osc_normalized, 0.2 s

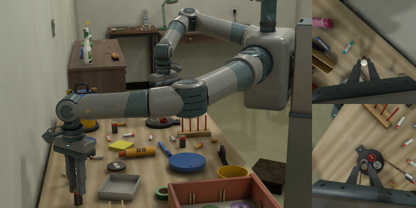R 498 17 69, 0 0 -100, 46 89 0, 31. L 479 791 49, 0 0 -100, 98 -22 0, 25. Base. Camera -218 1816 688, 37 -88 -30, -92 -38 -3

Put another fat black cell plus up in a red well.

[0.000, 0.000, 0.000, 0.000, 0.000, 0.000, 0.51, 0.001, 0.002, 0.004, 0.000, 0.000, 0.000, 1.00, 0.000, 0.000, 0.000]
